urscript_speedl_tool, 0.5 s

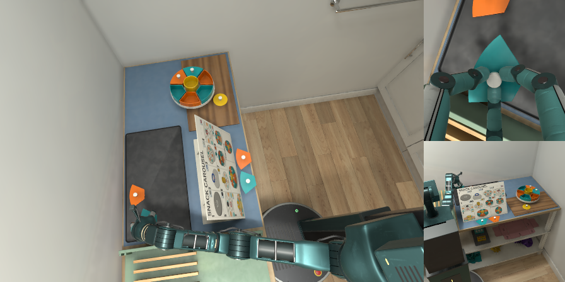R -333 1004 44, -28 92 27, 96 27 6, 15, tips 0 -16 152, 14 8 152, -14 8 151. Base. Camera 1117, -6 93 37, 100 6 0

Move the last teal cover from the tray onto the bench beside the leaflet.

speedl(in_tool([0.119, 0.048, -0.197, -0.20, 0.14, 0.04]), a=5)
rq_move(255)
set_thumb([0.000, 0.002, -0.002])
set_index([-0.003, -0.002, -0.002])
set_middle([0.003, -0.002, -0.002])
set_base([0.000, 0.000, 0.000])
